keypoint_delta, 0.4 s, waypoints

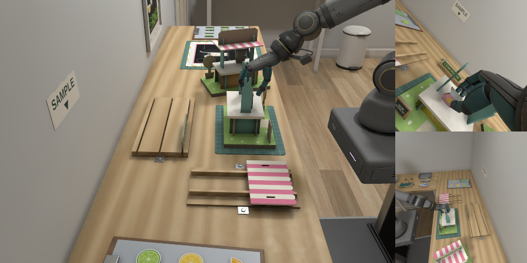R 147 436 866, -14 99 -6, -99 -14 -3, 19, tips 13 24 104, 18 55 105, 3 55 105. Base. Camera 1385, -1 55 84, 100 1 0

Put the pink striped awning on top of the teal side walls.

R504418482534505503471497501t500481500i500518500m500518500 B500500500
